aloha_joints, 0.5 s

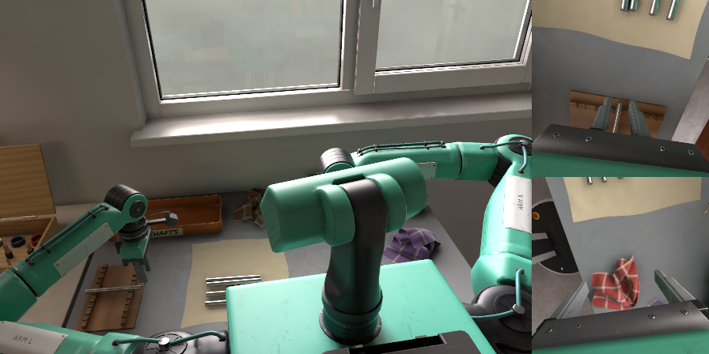R joints 105 35 -92 120 104 -89 -2, 457 -99 134, -1 0 -100, 100 -7 -1, 110. L joints 76 67 -69 113 88 -99 -49, 517 362 71, 0 -1 -100, -100 8 -1, 28. Torso joints 477. Base. Camera -327 146 829, 85 -10 -52, -14 -99 -4
[1.326, 1.163, -1.206, 1.980, 1.535, -1.727, -0.854, 0.25, 1.829, 0.619, -1.611, 2.089, 1.811, -1.562, -0.038, 1.00, 0.477, 0.000, 0.000, 0.000]

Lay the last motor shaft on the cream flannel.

[1.277, 1.271, -1.194, 1.878, 1.512, -1.683, -1.064, 0.25, 1.829, 0.618, -1.612, 2.088, 1.811, -1.562, -0.038, 1.00, 0.477, 0.000, 0.000, 0.000]
